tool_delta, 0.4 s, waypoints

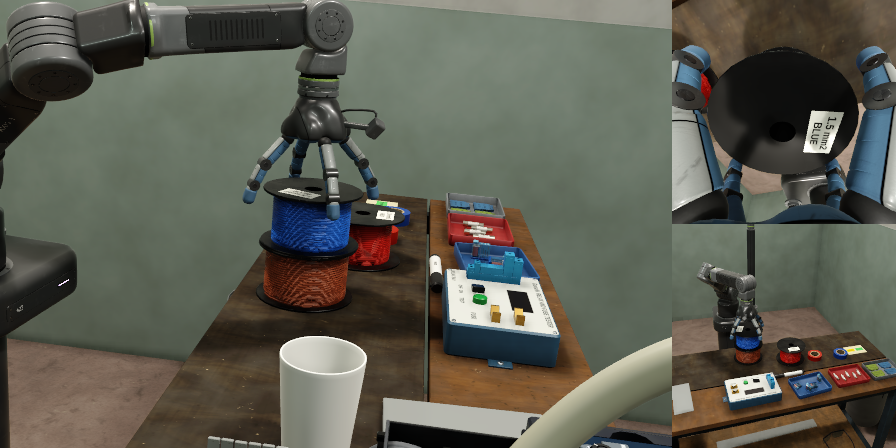R -11 285 1141, 2 100 1, -94 2 -33, 150, tips 0 -97 140, 96 0 141, 0 96 141, -96 0 141. Camera 441, 2 27 96, 100 -9 0

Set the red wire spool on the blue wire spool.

R498502468t500500500i500500500m500500500r499500499
